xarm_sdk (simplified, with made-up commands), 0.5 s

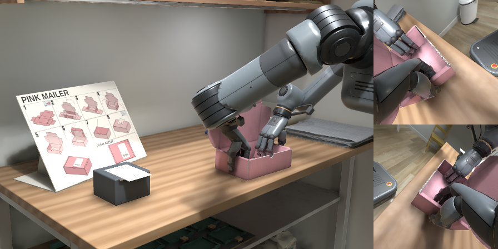R 558 -37 829, 1 -9 -100, -22 97 -9, 30, tips 17 29 123, 26 76 125, 6 77 124, -15 75 121. L 512 163 823, -5 32 -95, -16 93 32, 5, tips 17 -41 122, 25 -62 123, 6 -63 122, -14 -61 121. Base. Camera -636 923 1292, 87 -44 -23, -45 -89 1
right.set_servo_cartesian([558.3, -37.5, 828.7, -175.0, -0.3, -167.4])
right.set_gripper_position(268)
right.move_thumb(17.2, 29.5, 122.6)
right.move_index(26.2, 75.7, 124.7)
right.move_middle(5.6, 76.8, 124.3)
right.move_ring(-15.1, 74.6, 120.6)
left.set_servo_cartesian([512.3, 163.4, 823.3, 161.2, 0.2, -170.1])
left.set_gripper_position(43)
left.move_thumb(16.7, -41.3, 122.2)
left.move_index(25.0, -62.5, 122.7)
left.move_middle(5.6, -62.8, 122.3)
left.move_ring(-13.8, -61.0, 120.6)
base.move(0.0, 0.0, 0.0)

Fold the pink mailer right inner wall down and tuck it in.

right.set_servo_cartesian([560.4, -37.0, 828.2, -183.3, -0.5, -167.4])
right.set_gripper_position(86)
right.move_thumb(18.2, 43.8, 119.5)
right.move_index(25.0, 66.0, 123.4)
right.move_middle(5.6, 72.1, 123.6)
right.move_ring(-15.0, 72.0, 120.6)
left.set_servo_cartesian([509.4, 167.0, 812.2, 160.6, -0.6, -170.1])
left.set_gripper_position(0)
left.move_thumb(21.4, -69.1, 108.2)
left.move_index(24.0, -49.0, 117.9)
left.move_middle(5.6, -58.9, 121.3)
left.move_ring(-13.8, -59.6, 120.3)
